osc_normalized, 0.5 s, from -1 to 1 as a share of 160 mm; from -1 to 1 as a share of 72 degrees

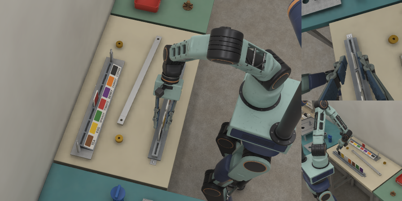R 336 186 963, -5 49 -87, 100 10 0, 27. Base. Camera 122 1053 2585, 15 -50 -85, -94 -33 3

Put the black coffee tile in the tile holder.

[0.009, 0.005, -0.222, 0.000, 0.000, 0.000, 0.67, 0.000, 0.000, 0.000]
